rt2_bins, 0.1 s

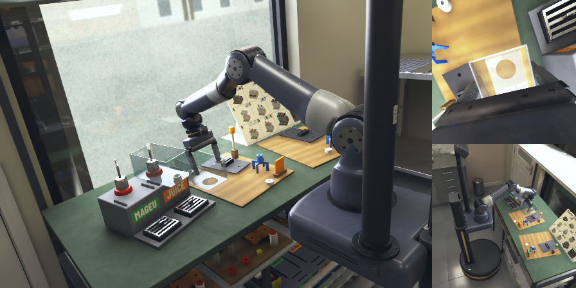R 626 64 78, -28 -3 -96, -10 100 0, 104. Base. Camera -348 718 620, 75 -55 -37, -62 -77 -13

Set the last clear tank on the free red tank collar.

0 128 128 128 128 129 128 40 128 128 128
